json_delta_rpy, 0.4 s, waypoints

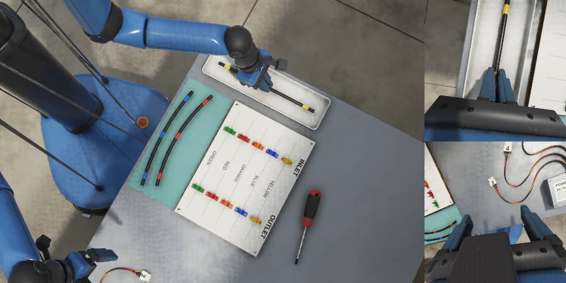R 463 -212 1009, 27 23 -94, 7 -97 -22, 94. L 422 429 874, 42 12 -90, 26 -96 0, 8. Base. Camera 597 63 2153, -13 11 -98, 72 69 -2

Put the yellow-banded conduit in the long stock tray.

{"right": {"position": {"x": -0.1, "y": 0.0, "z": 0.2}}, "left": {"position": {"x": -0.1, "y": 0.0, "z": 0.3}, "grip": 0.32}, "base": {"forward": 0.2, "left": -0.1, "turn_left": 0.0}}
